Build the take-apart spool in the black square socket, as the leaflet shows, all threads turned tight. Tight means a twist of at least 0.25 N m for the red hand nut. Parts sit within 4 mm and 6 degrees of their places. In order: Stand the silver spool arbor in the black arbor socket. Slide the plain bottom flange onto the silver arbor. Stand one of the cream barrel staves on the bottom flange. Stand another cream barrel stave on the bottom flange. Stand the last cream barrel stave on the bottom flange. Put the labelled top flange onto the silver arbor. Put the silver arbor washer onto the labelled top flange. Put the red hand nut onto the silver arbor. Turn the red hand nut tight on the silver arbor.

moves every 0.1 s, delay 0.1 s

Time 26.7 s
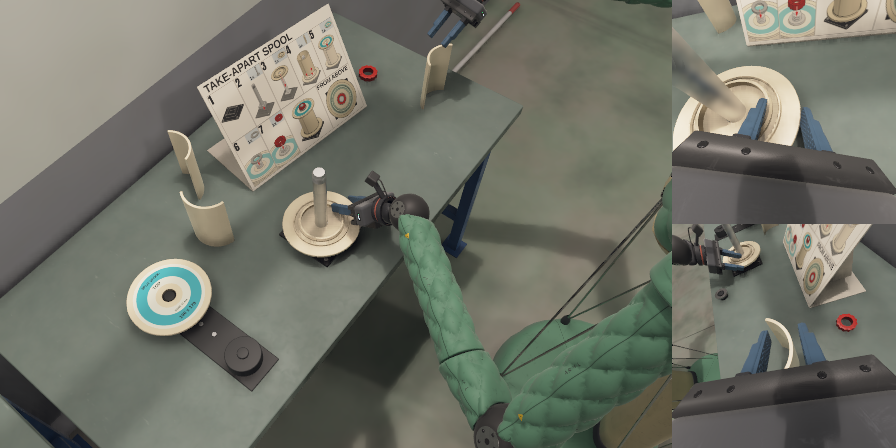C557 R565766561437559449437500577039e723729560 L502804459433555550572532562047e574768310

L500499499
L500499499500500500500
hold
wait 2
L501498498
hold
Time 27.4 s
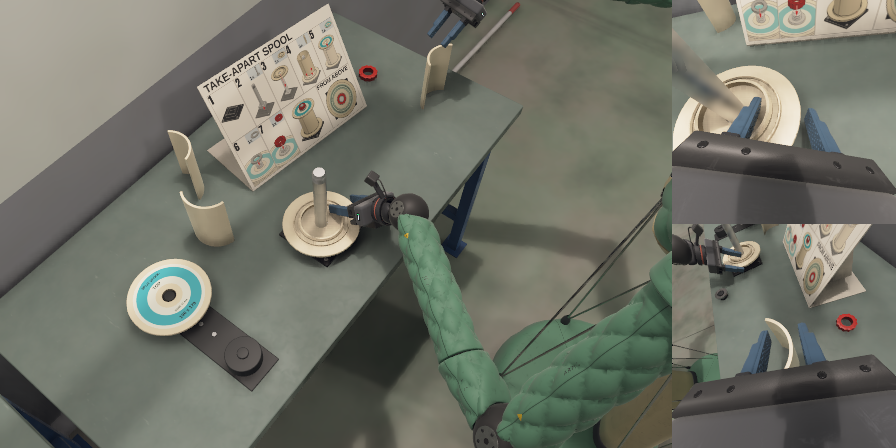C557 R565766561437559449437500577039e723729560 L502804459433555550572531562062e574768310

hold
hold
L501492500
L503483500
L508471496501501499500
L514465488501502498500e493492487
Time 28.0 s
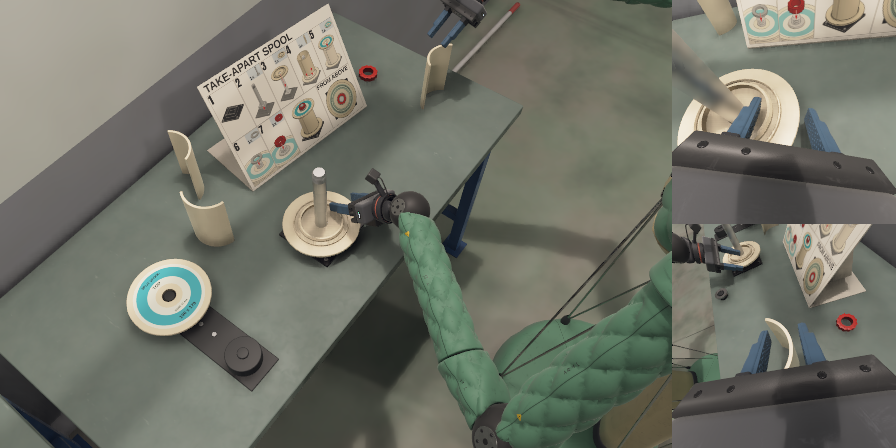C557 R565766561437559449437500577039e723729560 L503801459433555550572531562062e573767310

L519466476502503497500
L524471465502505496500
L525473460503505495500
R500499498 L524473458503506495500e496471452
R498503497 L522474458503506495500
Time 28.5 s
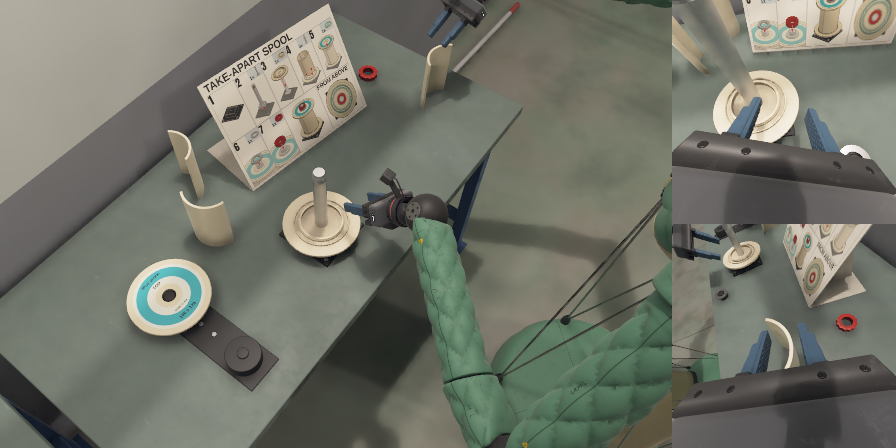C557 R565766561437559449437500577039e723729560 L514784445441557557578524558062e571755286

R495508495501500499500 L518474457503506495500
R493514494 L512473455503506495500
R493518494 L506473454503506495500
R496519495 L499472453504506494500e487436451
R499517497 L495473454503506494500
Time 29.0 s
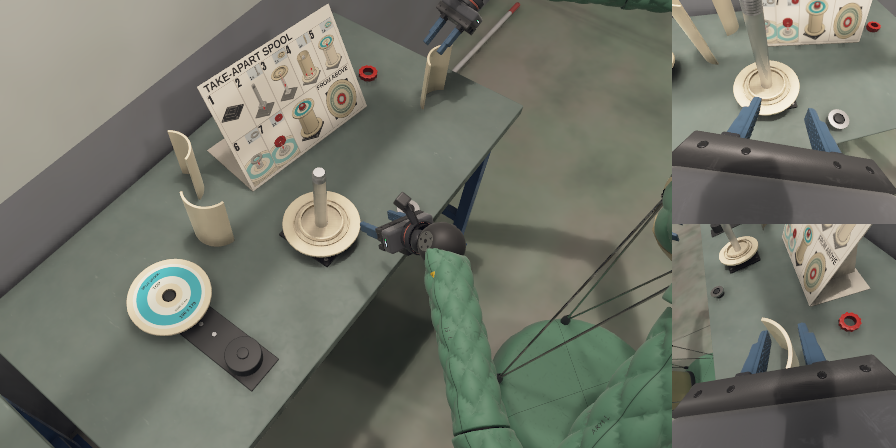C557 R562772559438560449437500577039e720731559 L521772424451559564585515550062e567735264

R501515499 L489472454503506495500
R501512499 L486473455503506495500
R501506500 L485474456503506495500
L486476460503505496500
L488480468502504497500
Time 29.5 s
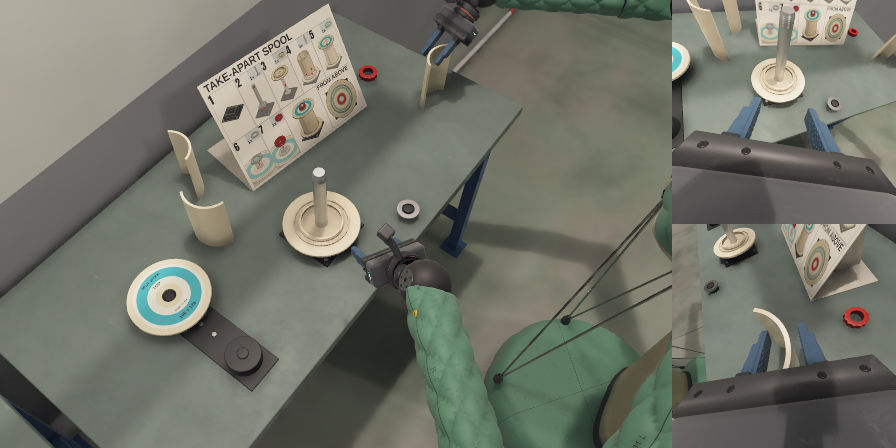C557 R562779558438560449436500577039e719734557 L514758399465559573591503541062e560684240

L494487480501502498500
R501499500 L498493490
hold
hold
hold
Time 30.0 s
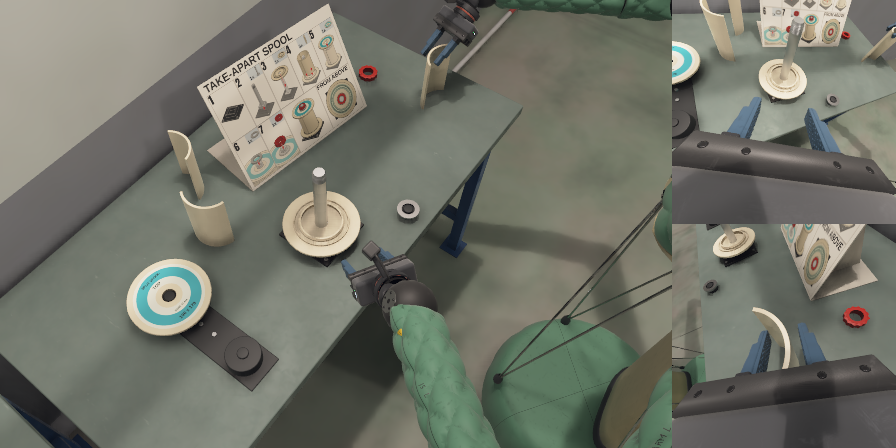C557 R562779558438560449437500577039e719734557 L511753392469559574592500539062e559672238

hold
hold
R502499501
R502499502
hold
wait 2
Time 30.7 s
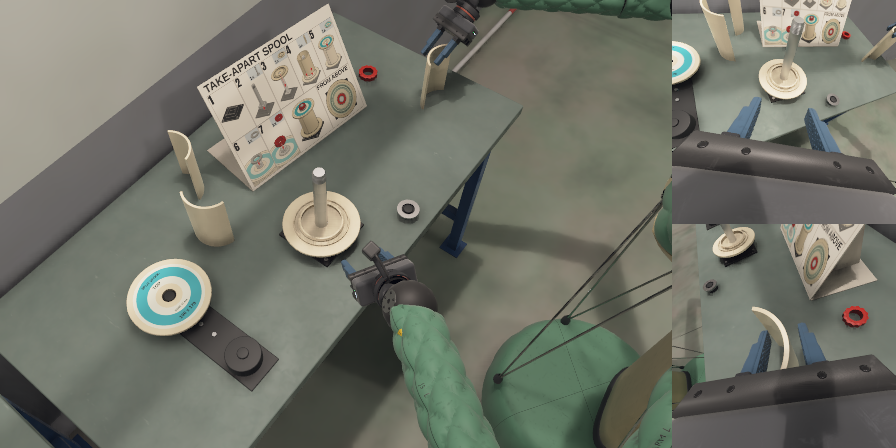C557 R562779559438560449437500577039e719734557 L511753392469559574592500539062e559673238

R501499500500500500461
hold
hold
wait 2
R502498499
hold
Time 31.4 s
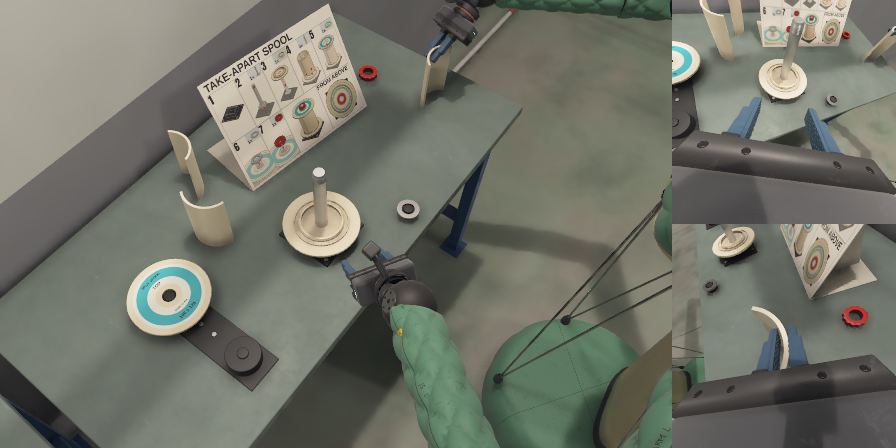C557 R562779559438560449437500577012e719734557 L511753392469559574592500539062e559673238

hold
hold
R501490501
R500481499
R495471493500501501500
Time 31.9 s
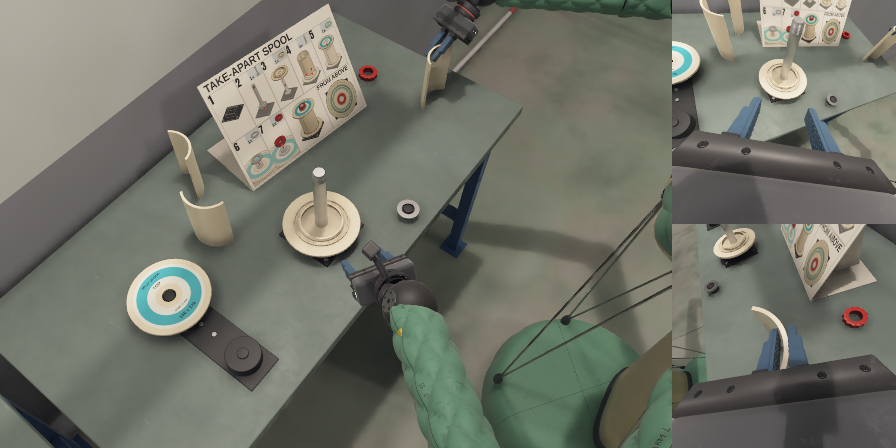C557 R562777558438560449437500577012e719734557 L511753392469559574592500539062e559673238

R487467484
R476471475499502500500
R467478466499503500500
R464486462500503500500e465513493
R463486462500503500500
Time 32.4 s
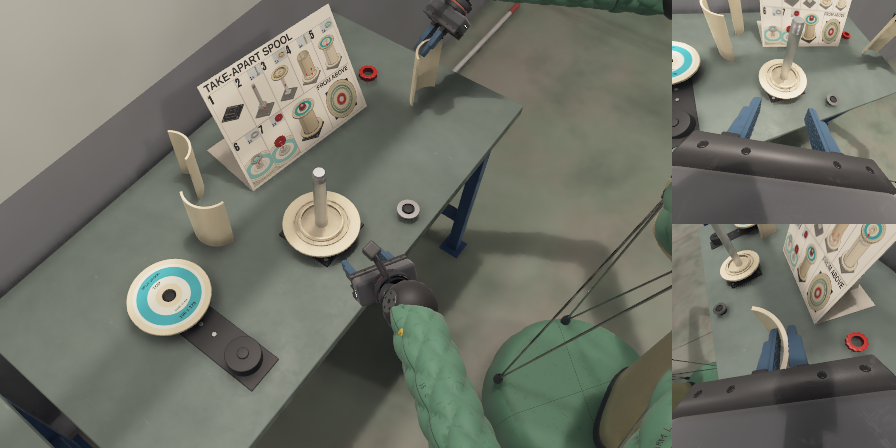C557 R548764545436560451440500580012e709734558 L511753392469559574592500539062e559673238

R464486462500504500500
R464486463500504501500
R464487463500503501500
R463489462500503500500
R463491462500504500500
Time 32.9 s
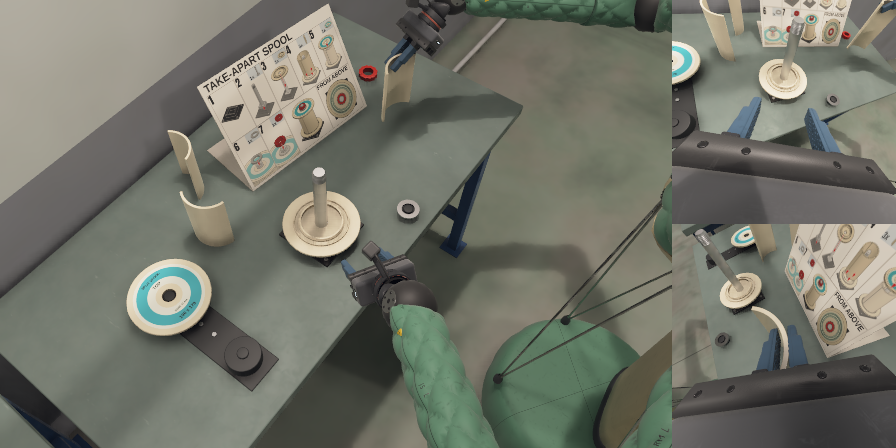C557 R528758525433560455445500583012e691738554 L511753392469559574592500539062e559673238

R463494462500504500500
R463496461500504500500
R464497462500503500500
R464499462500503500500
R464500463500504501500
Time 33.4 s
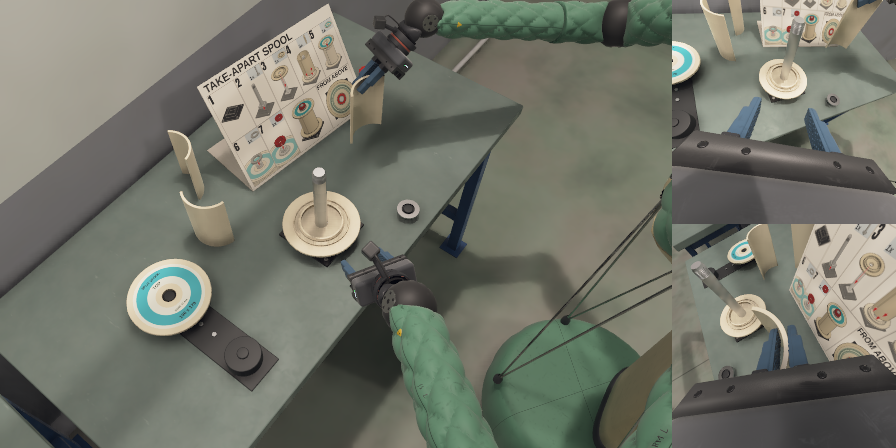C557 R508757505431560460450500586012e670743546 L511753392469559574592500539062e559673238

R463502461500504501500e455512470
R463504462500504500500e456511468
R464506463500504500500
R464507462500503500500
R465507463500503500500
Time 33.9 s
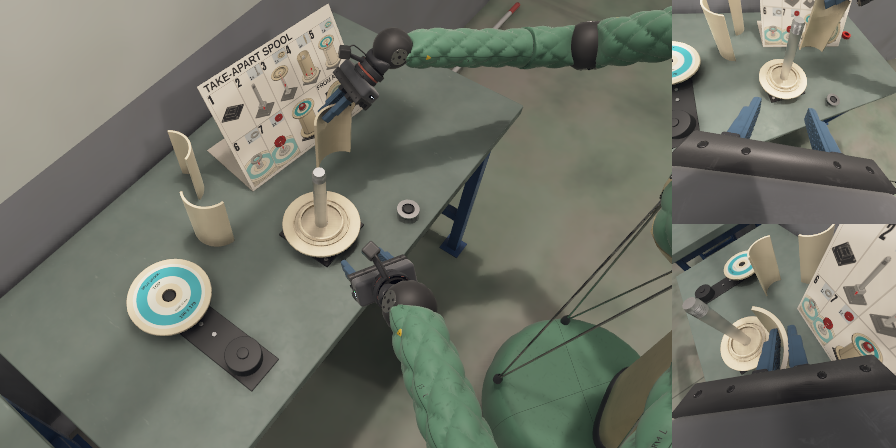C557 R490760487428560464455500589012e654747534 L511753392469559574592500539062e559673238

R466506463500504500500
R471507462
R480508463500503500500
R495507468
R507506472
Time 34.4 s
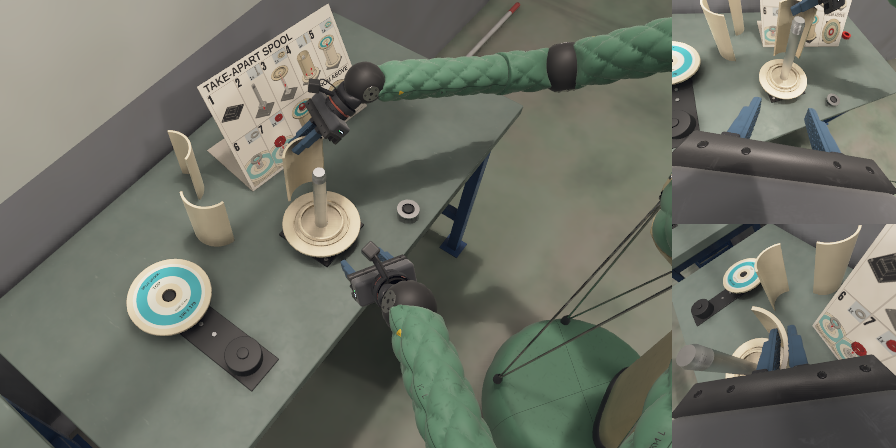C557 R474765468427560468460500592012e637749518 L511753392469559574592500539062e559673238

R513505478
R512503485
R508501491
hold
R501499500
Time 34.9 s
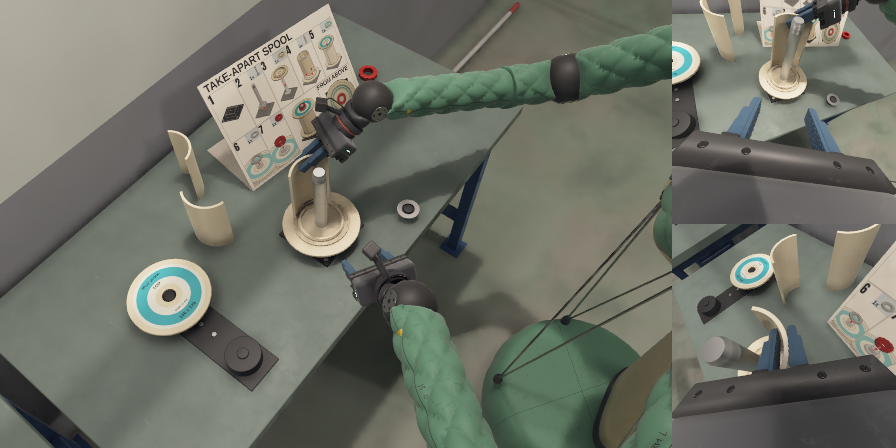C557 R478767459427560468460500592012e638754513 L511753392469559574592500539062e559673238

hold
hold
hold
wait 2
R503499499
R504499497
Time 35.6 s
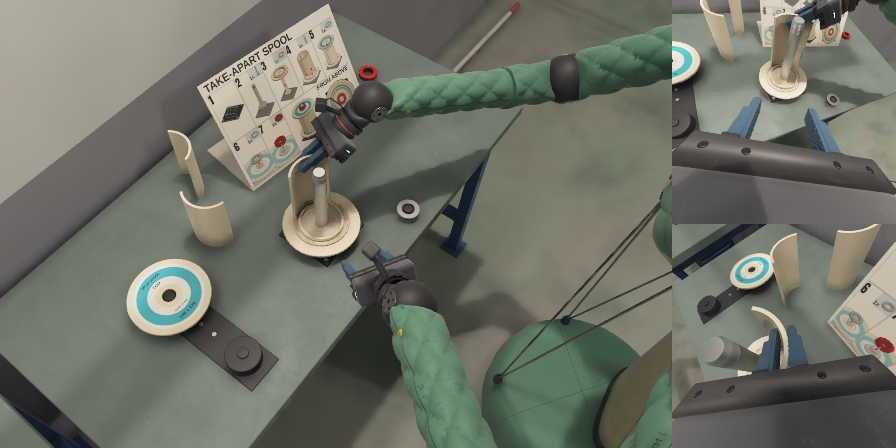C557 R478767459427560468460500592012e638754513 L511753392469559574592500539062e559673238

R505499496501500501500
R505499496
R504501497
R502503498
R502503500
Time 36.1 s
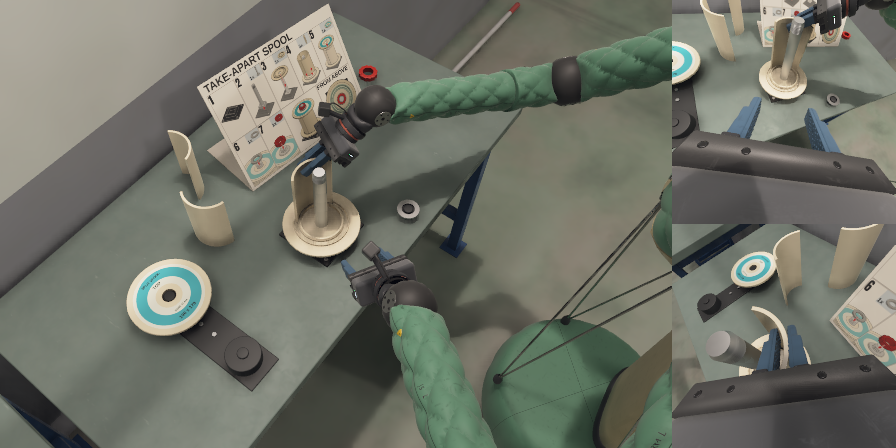C557 R480769457426560468460499592012e640755512 L511753392469559574592500539062e559673238

R502503500
hold
R502498500
hold
hold
hold
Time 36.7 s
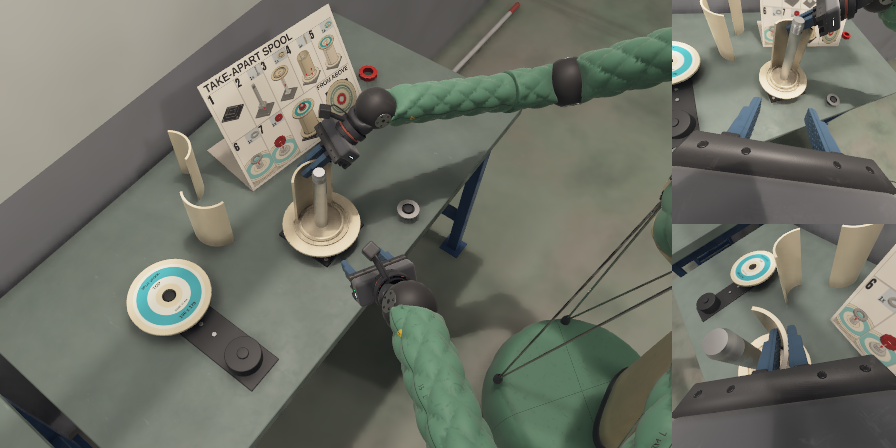C557 R480769457426560468460499592012e640756512 L511753392469559574592500539062e559673238

hold
hold
R501498500500500500516
hold
hold
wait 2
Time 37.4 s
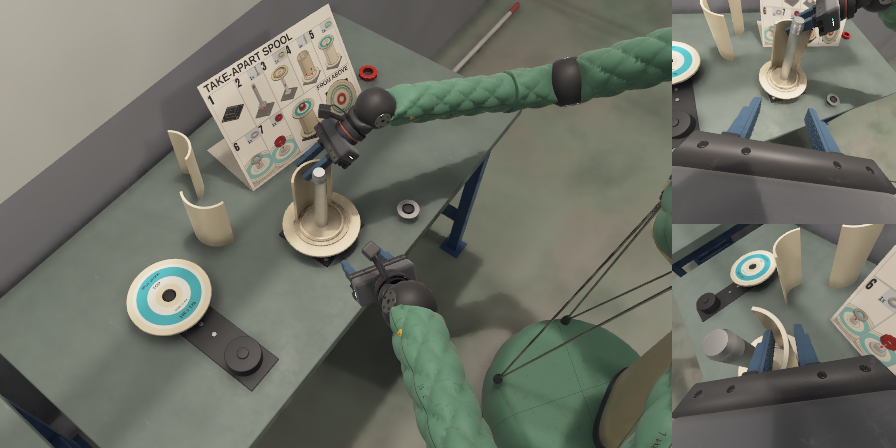C557 R480769457426560468460499592028e640755512 L511753392469559574592500539062e559673238

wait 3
R502490500 L495499504500498500500
R502481501 L485500508500495500496
R502470502 L472502515501492501500
R504464505 L460504521501489501495
R512467516 L454505525501486501500
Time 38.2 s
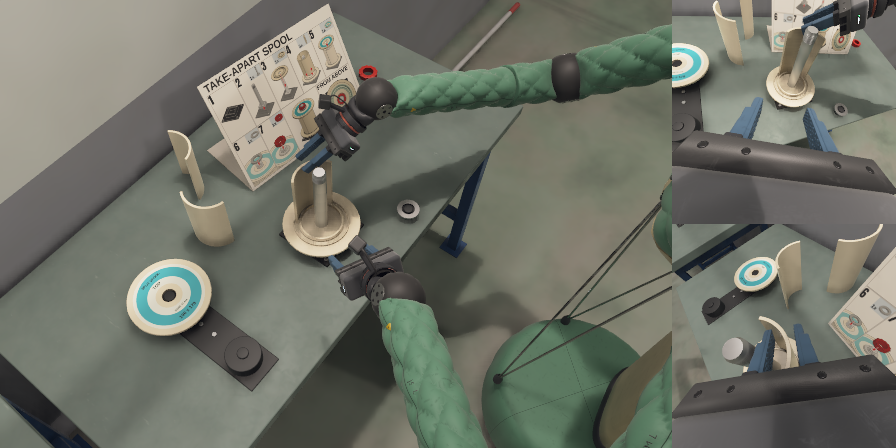C557 R480759458426560468460499592028e638753515 L500755398461558571588500548056e558689243

R521475529500500500503 L452504526500485501497e493569535
R531483538 L451504527500485501500e493569541
R537492538499499500508 L450503527500485502497
R542507526 L451504525501485502500
R546519513500499500508 L451504524501485502500
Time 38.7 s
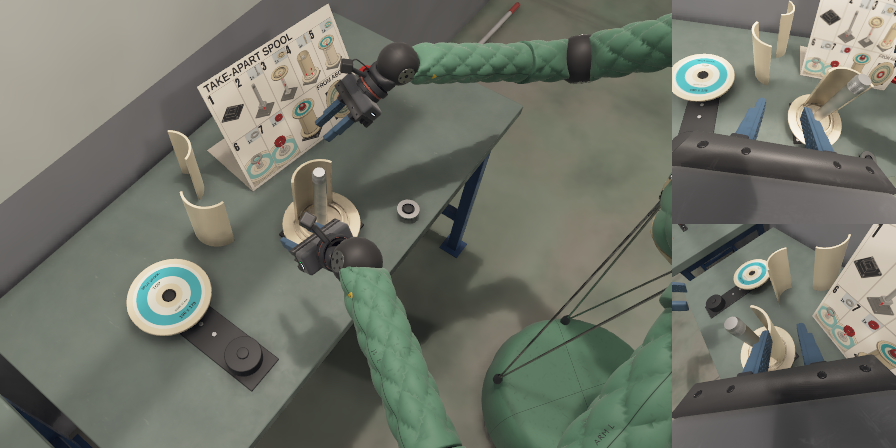C557 R496753474427560468460500591036e653751528 L474758411443557559573501569050e554719262

R548527502500499500500 L450505524501485501500e489549557
R546529495500498500508 L450504524500485501495
R545532491 L450505524500484502500
R544533489500499500508 L449504525501484502497e487535566
R543534487499499500500 L451505526501485502500e488530568
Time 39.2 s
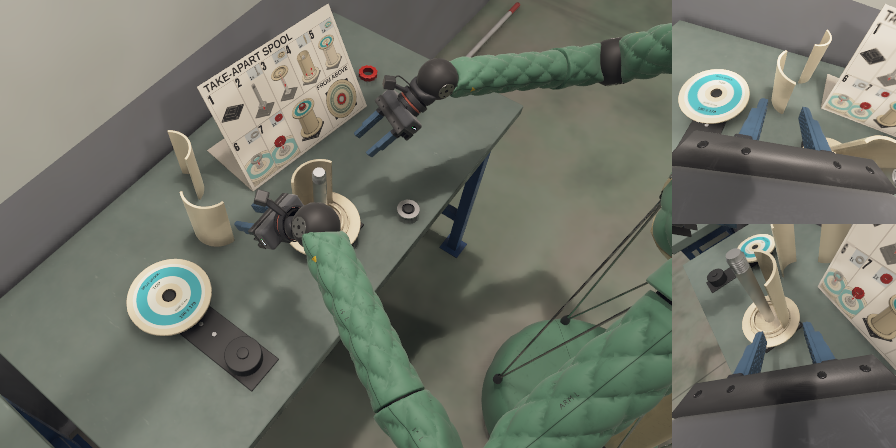C557 R519769472427560467458499591060e677759530 L447761424429555543552500585042e549739290

R542533486499499500507 L452504524500485502500e487523568
R542534484500499500500 L453503523500485502500e486517568
R541534484500499500508 L456504522501486501496e486512565
R541533485 L465502517501489501500e489507554
R539531487500499500503 L477501511500493501500
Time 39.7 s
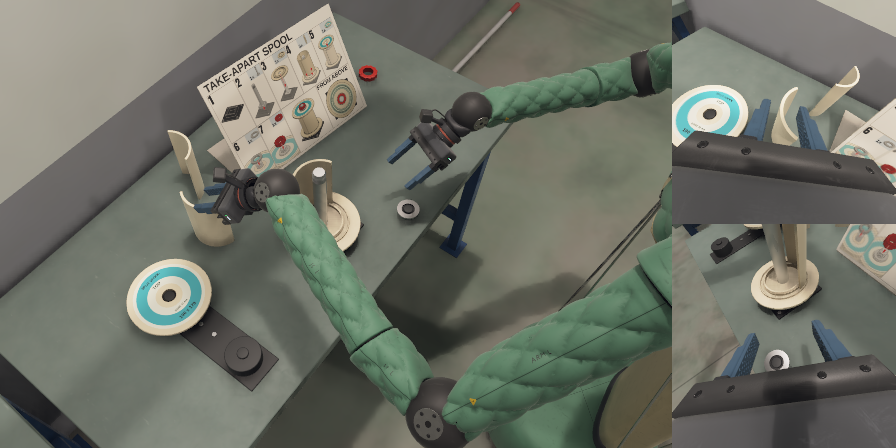C557 R540787464428560465457500590075e698765527 L424764436420554527531500595038e543747320

R531524488 L489499505500496501500
R520515492
R510506496
R504502499
hold
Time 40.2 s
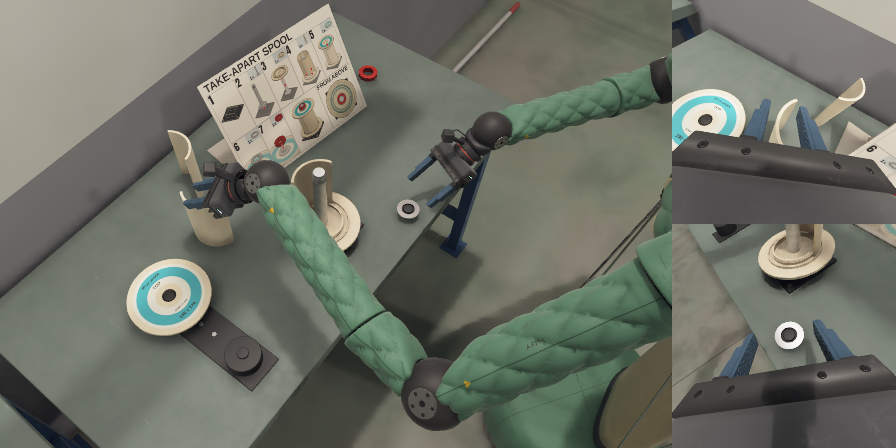C557 R549795460428560465456500590078e707767524 L421765437419553524528500596038e542747324

hold
hold
hold
hold
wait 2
L502497501
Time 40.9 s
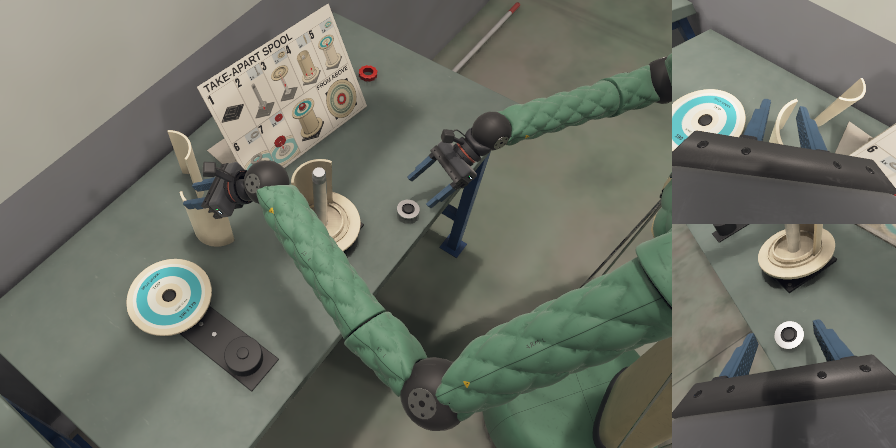C557 R549795461428560465456500590078e707767524 L421765437419553524528500596038e542747324

hold
hold
hold
L498503501
L494509503
L492515504
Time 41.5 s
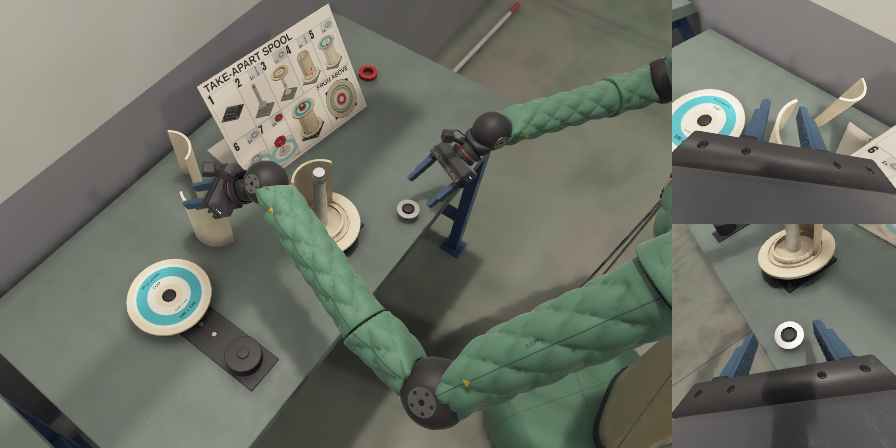C557 R549795461428560465456500590078e707767524 L420767438419553524528500596038e542747325

L492519504
L496520503
L499518501
L501514500
L502511499
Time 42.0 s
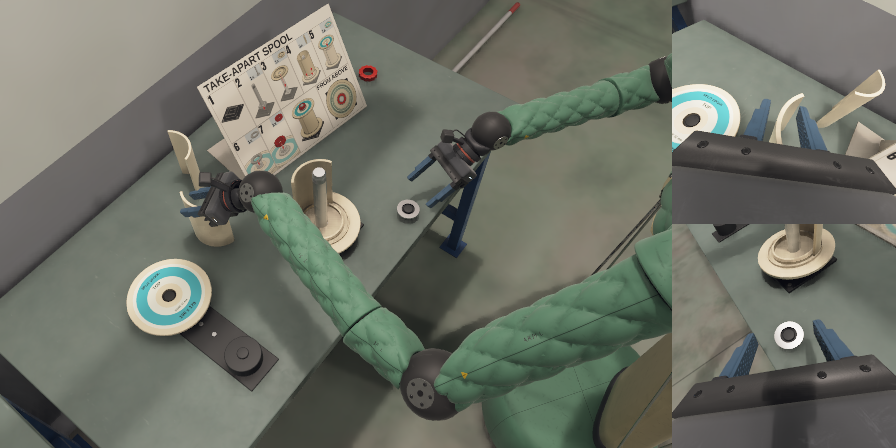C557 R549795461428560465456500590078e707767524 L417777439419553524528500596038e543749328

L502506500
hold
hold
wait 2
L502498500500500500462
hold
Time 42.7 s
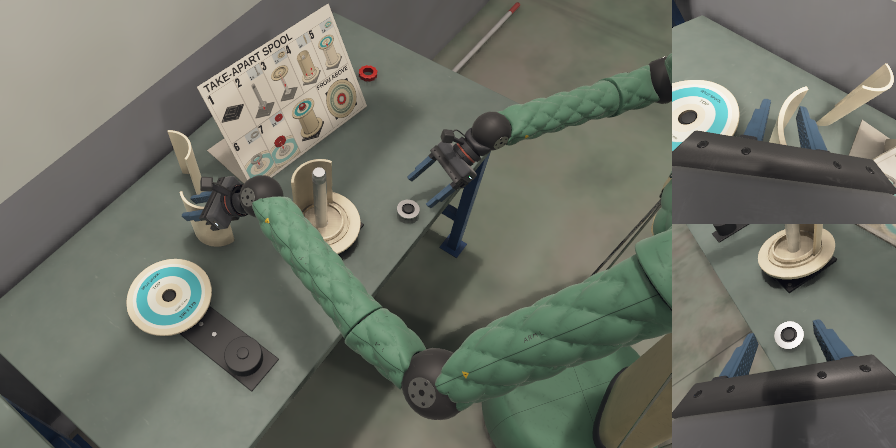C557 R549795461428560465456500590078e707767524 L417779439419553524528500596038e543749329

hold
hold
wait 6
L501497501
hold
hold
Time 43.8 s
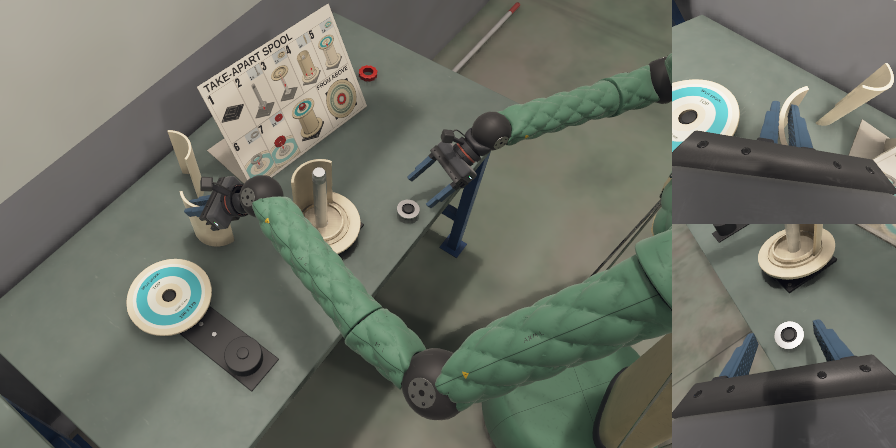C557 R549795461428560465456500590078e707767524 L417779439419553524528500596013e543749329

hold
L502489500
L503480499e497498504
L509468497
L518461495500501500500
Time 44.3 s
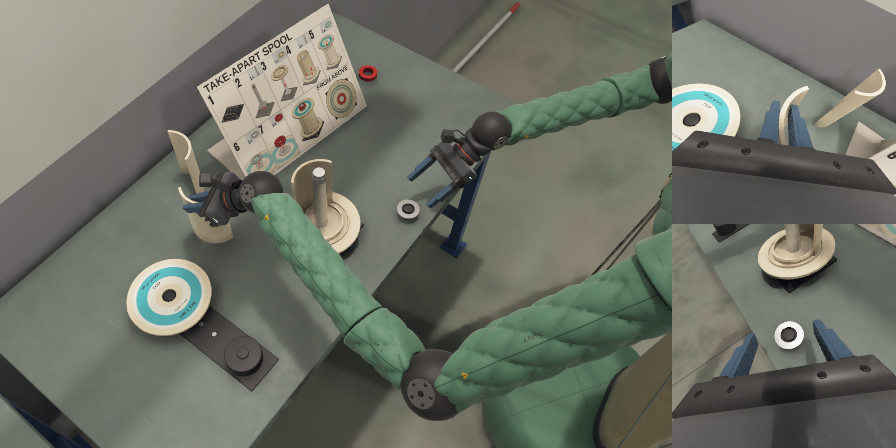C557 R549795461428560465456500590078e707767524 L417774439419553524528500596013e543749328

L530460491500503501500
L541466488500504500500
L548473486500504500500e511501469
L551478485500505500500e513502469
L553487485500505501500
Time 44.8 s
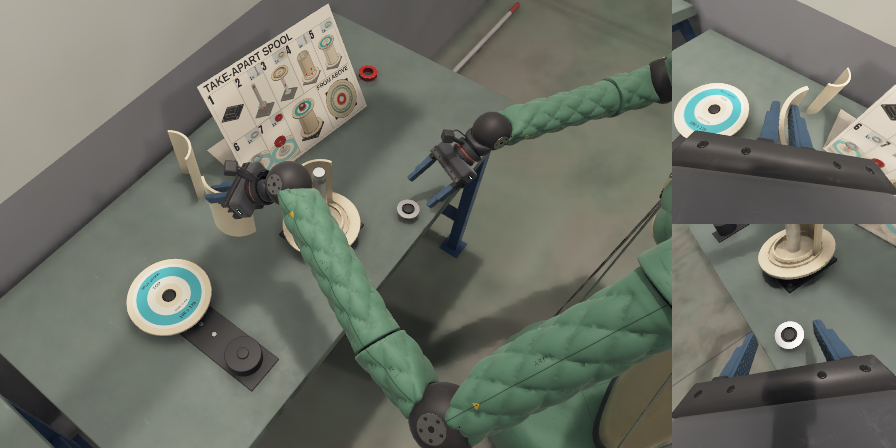C557 R549795460428560465456500590078e707767524 L439757432421553529534500594013e547747309

L553495485500505500500
L554505486500505500500
L553512486500505500500e523504470
L550516491500504500500e524508478
L545516498500504500500e520509487
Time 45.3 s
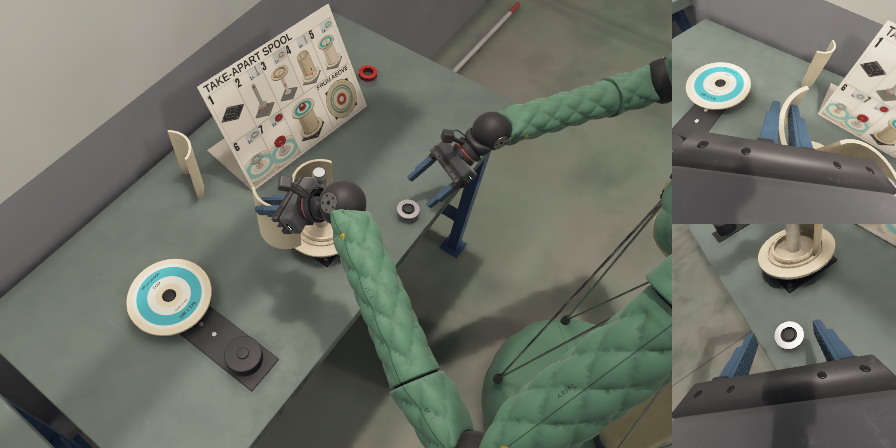C557 R549795461428560465456500590078e707766524 L465760425423553535542500591013e558748291

L535513510e513512502
R501499501 L525511518e508515514
L517507521e503514520
L511505518e501511518
L507501511e500506512
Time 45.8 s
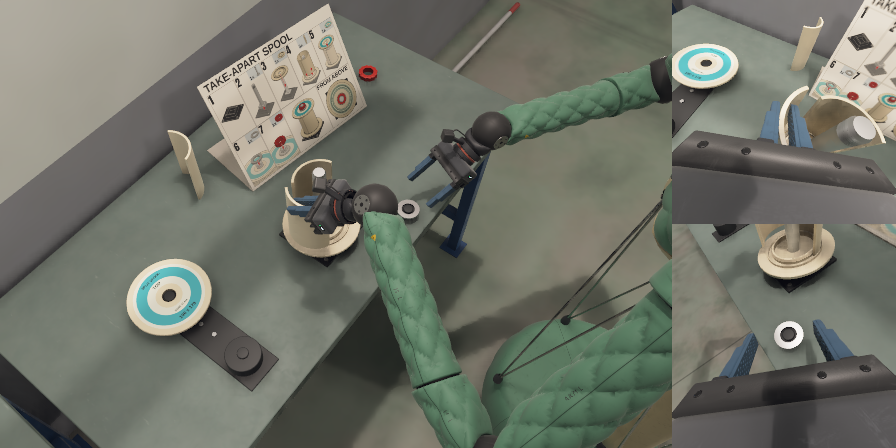C557 R549795461428560465456500590078e706766524 L477766433424553537544500590013e562754295

Le499502507
L502497500500501500500
hold
hold
hold
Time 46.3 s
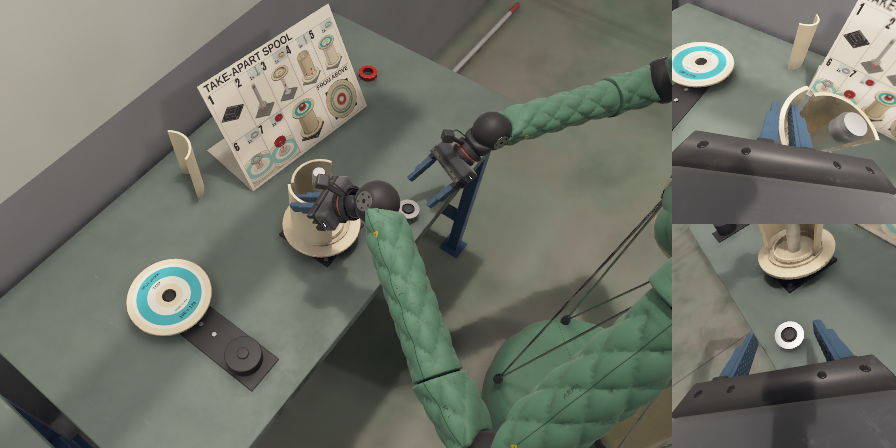C557 R549795461428560465456500590078e707766524 L477766434424553538545500589013e562754296

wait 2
L503499501
L503500503
L504500505
L504500505500500499500
L504501505
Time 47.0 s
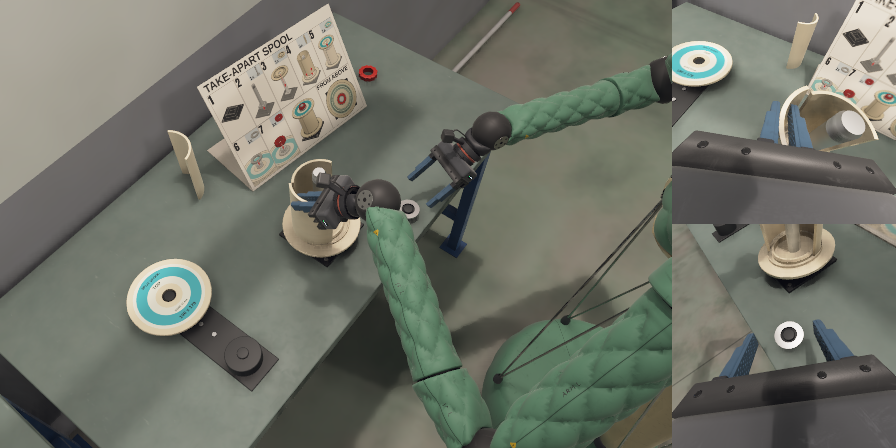C557 R549795461428560465456500590078e707766524 L478767435425554538545500589013e562755297

L503502504
L503502503
L502503502
L502503501
L501503500
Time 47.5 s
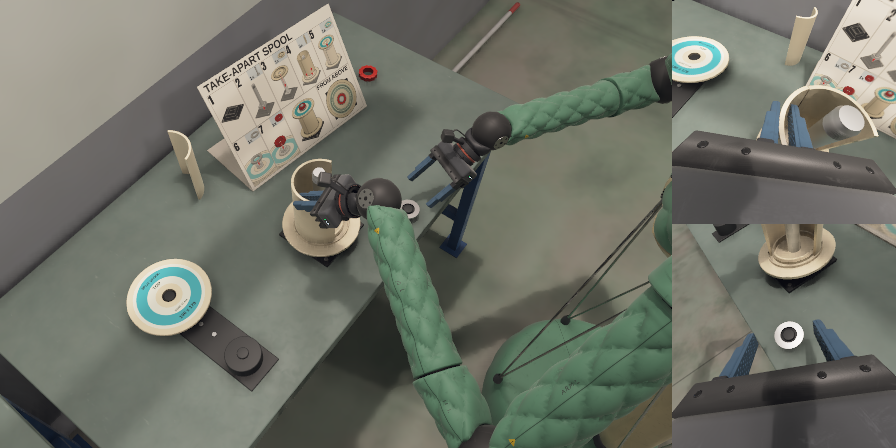C557 R549795461428560465456500590078e706766524 L479769436425554538545500589013e563756298

L501498500
hold
hold
hold
hold
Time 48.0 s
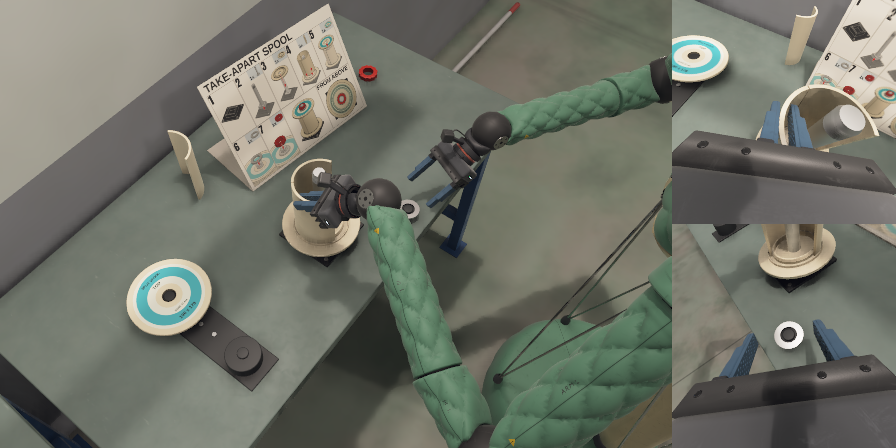C557 R549795461428560465456500590078e706766524 L479769436425555538545500589013e562756298

hold
L501498500500500500516
hold
hold
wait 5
L502490500
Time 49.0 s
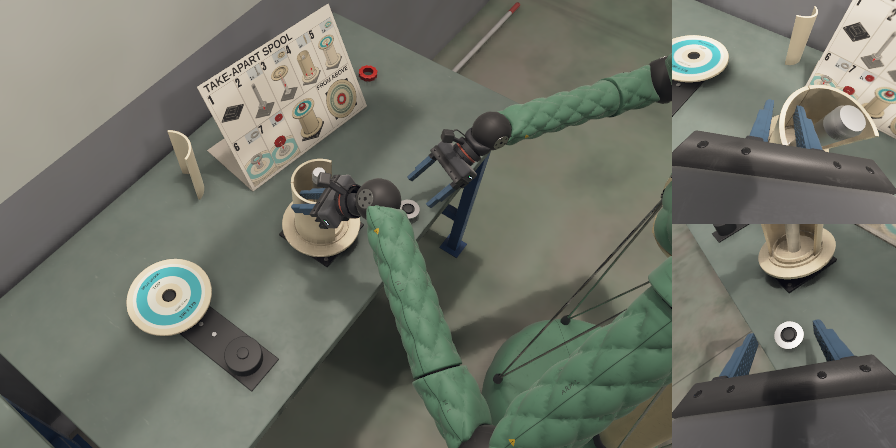C557 R549795461428560465456500590078e706766524 L479769436425555538545500589029e562756298

L501481500
L500470501
L496465502500500500503
L481471506500501500500e481491513
L464483510500502501504e479491518
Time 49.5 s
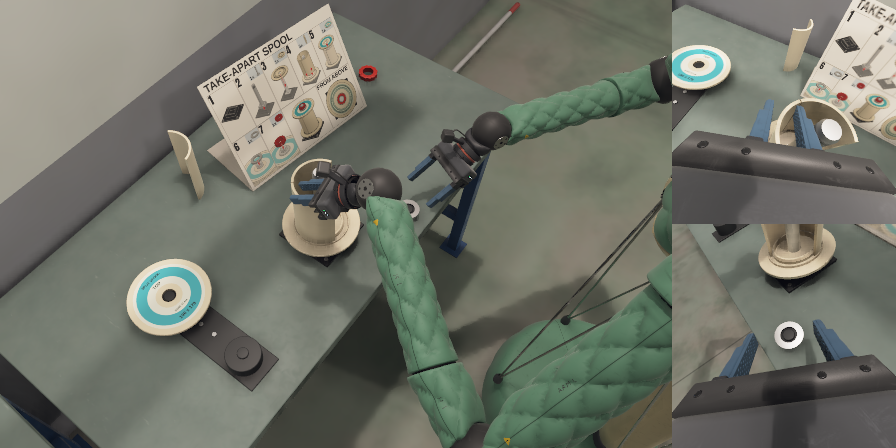C557 R549795461428560465456500590078e707766524 L477757437425554538545500589029e556751300

L454495512500503501500e479491520
L449501513500504500500e478490522
L449504514500504500500
L451504516500503501504
L453504520500503501500
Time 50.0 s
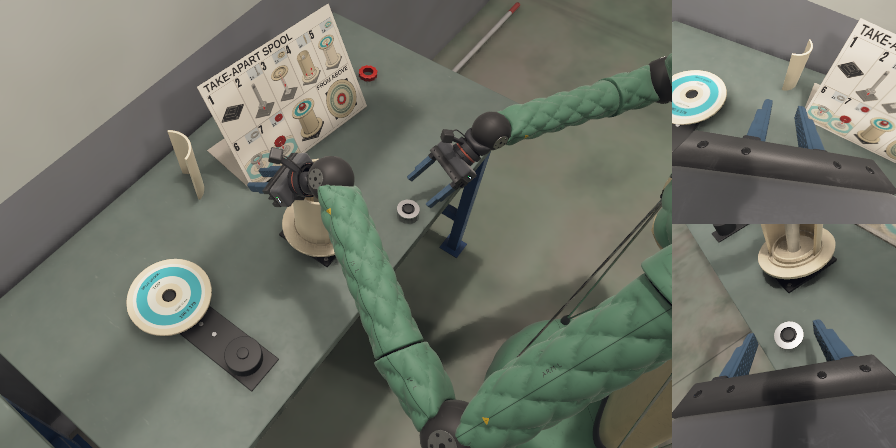C557 R549795461428560465456500590078e706766524 L454757443427554541549500587033e547747307

L454505524501504501500e479492538
L455505529501504500500e480492544
L459506533500504500500e480491548
L463504537500503501500e480489551
L465505541500503501500e482488556
